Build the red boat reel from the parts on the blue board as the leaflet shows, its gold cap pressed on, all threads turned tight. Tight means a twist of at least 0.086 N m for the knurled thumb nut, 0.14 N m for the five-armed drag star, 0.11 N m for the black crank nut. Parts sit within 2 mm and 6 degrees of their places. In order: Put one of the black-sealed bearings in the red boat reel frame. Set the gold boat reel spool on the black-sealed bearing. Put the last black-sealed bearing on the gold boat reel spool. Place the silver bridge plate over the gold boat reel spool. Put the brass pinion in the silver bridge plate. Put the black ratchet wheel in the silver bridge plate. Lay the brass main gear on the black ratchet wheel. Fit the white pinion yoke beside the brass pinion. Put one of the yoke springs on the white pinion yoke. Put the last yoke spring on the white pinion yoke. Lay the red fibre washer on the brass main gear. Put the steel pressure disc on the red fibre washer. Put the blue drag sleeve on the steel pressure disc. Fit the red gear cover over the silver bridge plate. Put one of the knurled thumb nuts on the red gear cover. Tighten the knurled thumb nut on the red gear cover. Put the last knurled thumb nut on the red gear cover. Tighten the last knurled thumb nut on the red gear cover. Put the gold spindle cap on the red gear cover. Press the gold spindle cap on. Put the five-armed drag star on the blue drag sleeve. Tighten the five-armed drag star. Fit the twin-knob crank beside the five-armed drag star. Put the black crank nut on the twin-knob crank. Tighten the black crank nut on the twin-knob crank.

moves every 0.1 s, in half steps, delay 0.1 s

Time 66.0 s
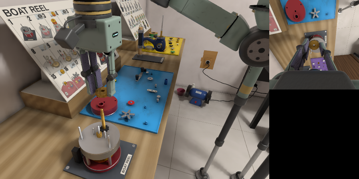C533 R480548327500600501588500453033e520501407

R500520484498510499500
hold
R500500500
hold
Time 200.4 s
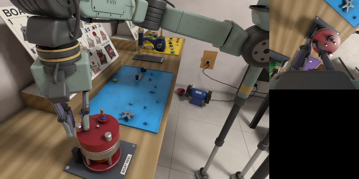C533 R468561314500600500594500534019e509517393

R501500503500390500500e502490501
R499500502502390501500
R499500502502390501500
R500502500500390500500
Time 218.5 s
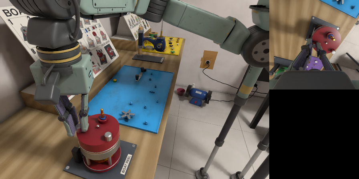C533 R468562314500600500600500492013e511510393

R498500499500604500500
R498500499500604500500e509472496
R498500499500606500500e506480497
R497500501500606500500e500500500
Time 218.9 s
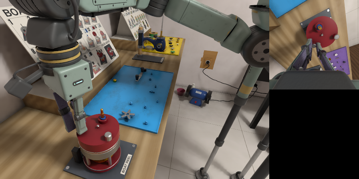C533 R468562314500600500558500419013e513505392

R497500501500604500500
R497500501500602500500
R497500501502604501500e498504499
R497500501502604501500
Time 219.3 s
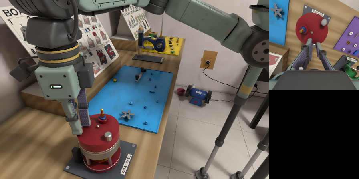C533 R468562314500600500494500400013e513504392

R497500501500602500500e501496498
R499500502500606500500e497508501
R499500502500606500500
R499500502500606500500e503492499
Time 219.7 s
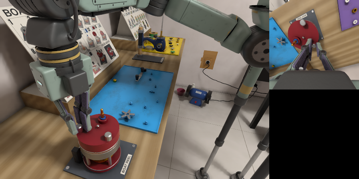C533 R468562314500600499420500440013e513505392

R499500502502604501500
R499500502500606500500
R499500502500600500500
R499500502500560500500
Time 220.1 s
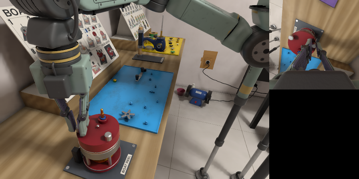C533 R468562314500600499401500511013e515501392

R499500502502524501500
hold
hold
R499500502500500500510
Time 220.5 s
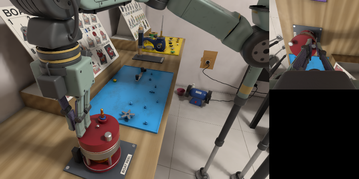C533 R468562314500600500402500522013e515500391

R499500502500500500505
hold
hold
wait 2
R502472501500496500500
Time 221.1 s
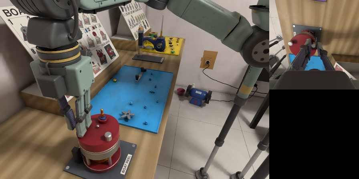C533 R467562314500600500402500522018e515500392

R502446508500488500500e505488503
R504438528500462500500e500510523
R504446549501436498500e504516541
R504474565501416498500e508516553
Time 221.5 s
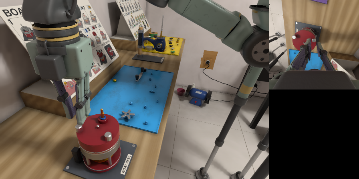C533 R468553317500600500400500509018e516500394

R506498573500406500500e511522564
R507518576500400500500
R507526576501400498508
R508530574501400498500
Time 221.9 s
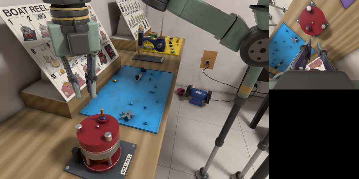C533 R469551332500600500416499445018e518504407

R507528571500402500500
R508528574500402500500
R507530576502400501500
R508530574502400501500e533516554
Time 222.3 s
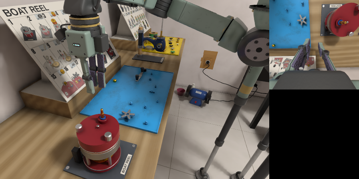C533 R471558350500600500484500401026e524514424

R508528574500400500500e538512554
R509526577501400498500
R507528576501400498500
R506530573500402500500
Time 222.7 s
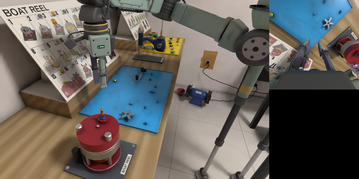C533 R473563364500600500547500412026e530517433

R507528571500402500500e542510543
R507528576502400501500e544502540
R508526574502402501500
R509530572501402498500
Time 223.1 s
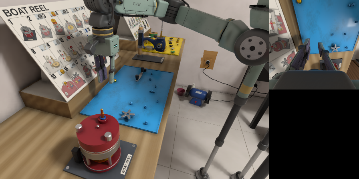C533 R474570382499600500597500475026e541523444

R506528573501400498500
R506528573500402500500
R507528576500400500500
R508532574500402500500
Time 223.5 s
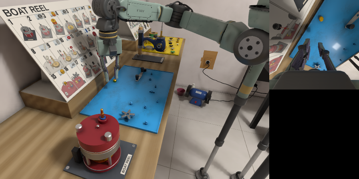C533 R475575396500600500592500538026e547528450

R507536571502406501500
R506536557502422501500
R503530539500444500500
R502516520500470500500
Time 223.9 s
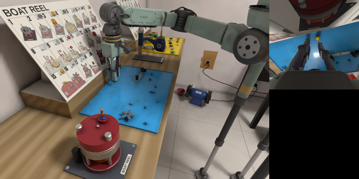C533 R477583411500600500549500587026e556534455

R500504507
hold
hold
R500510500
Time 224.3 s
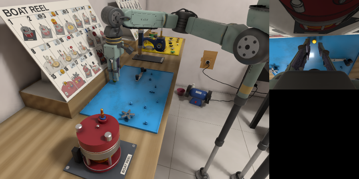C533 R477585413500600499537501593026e557535455

R500520500
R500522500
R500518500
R499510502
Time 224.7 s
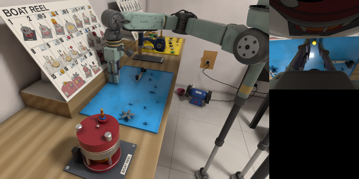C533 R477589413500600500537500593026e557537455

hold
hold
hold
R500500500500500500474
hold
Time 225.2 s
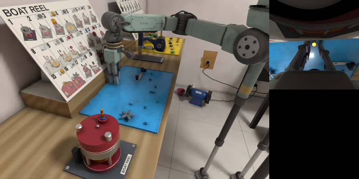C533 R477590414500600500537500593026e557537455

hold
hold
hold
hold
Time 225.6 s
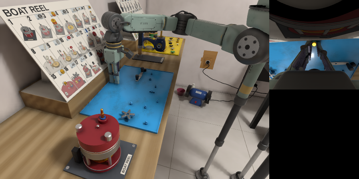C533 R477590414500600500537500593016e557537455

hold
hold
hold
hold
R500472496
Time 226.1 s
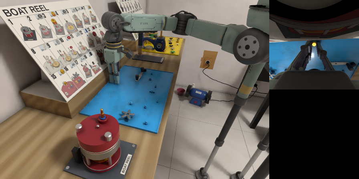C533 R477590414500600500537500593015e557537455

R501442491500502500500
R500424477500508500500
R501424459501514498500e481432484
R500430433501520498500e472428477
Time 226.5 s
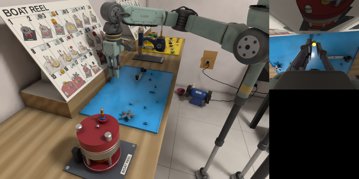C533 R477579411500600500540501592015e556532455

R499442414500526500500
R500456401500530500500
R502464397498532499500
R502466397498532499500
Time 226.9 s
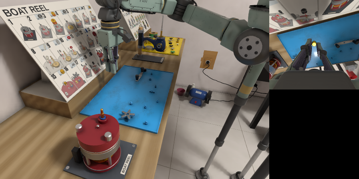C533 R477566394500600501556499583015e548519448

R501466394499534502500
R499468398499532502500
R500468393498532499500
R500466393498534499500
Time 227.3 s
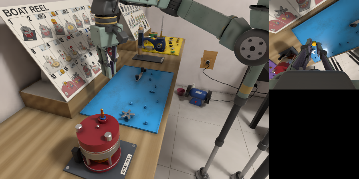C533 R477559371500600500574500567015e537512438

R500466396500534500500e453476433
R500466396499534502500e453480429
R501470399499532502500
R500470396499532502500
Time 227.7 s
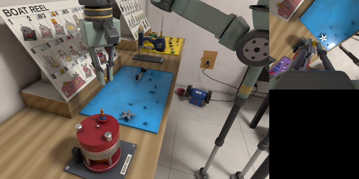C533 R478551348500600500589500546015e526506423

R501474394500534500500
R500492396500532500500
R501514403499530502500
R500528428497522501500
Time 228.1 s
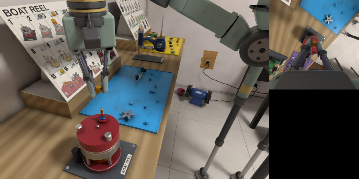C533 R478547325501600501597499523015e519500404

R501532454497514501500
R499524481
R500510496500502500500
hold
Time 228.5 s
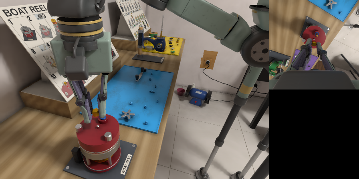C533 R478552314500600500599500512015e515502396

hold
R499508502
R499516502
R500528500
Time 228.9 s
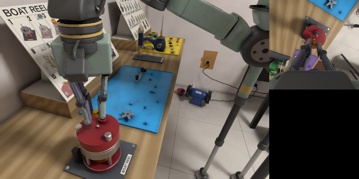C533 R478553314500600500599500511015e515502396

R500536500
R500532500
R500522500
R500516500
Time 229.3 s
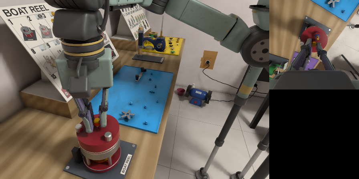C533 R478560315500600500599500511015e514505397

R500514500
hold
R500502500
hold
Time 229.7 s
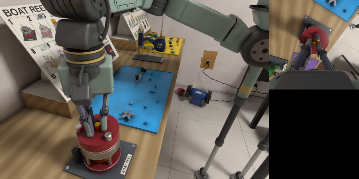C533 R478562315500600500599500511015e514506397

hold
R500502500500500500510
R500502500500500500505
hold
hold
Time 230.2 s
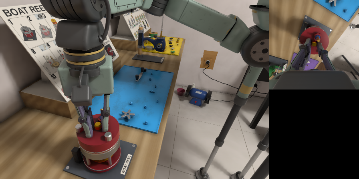C533 R478563315500600500599500511020e514506397

R500492500
R500482500
R500478500500500500480
hold
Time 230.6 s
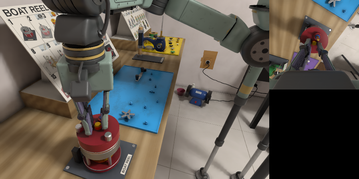C533 R478560315500600500599500511019e514505397

hold
hold
hold
hold
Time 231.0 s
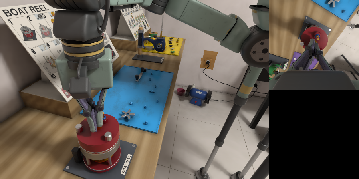C533 R478559315500600500599500511000e514505397

R500504500
R500512500
R500516500
R500518500
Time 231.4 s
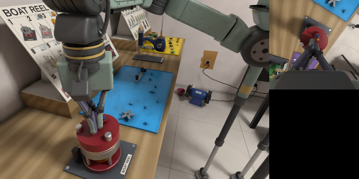C533 R478560315500600500599500511000e514505397

R500526500
R500532500
R499536502
hold
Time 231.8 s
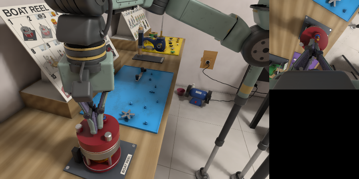C533 R478561314499600500599501511000e514505397

hold
R499522502
R499510502
R499500502
R500492500498500499516
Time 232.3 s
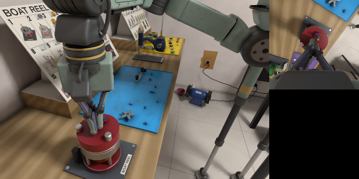C533 R478561314500600500599500511000e514505397

R500490500
hold
hold
hold
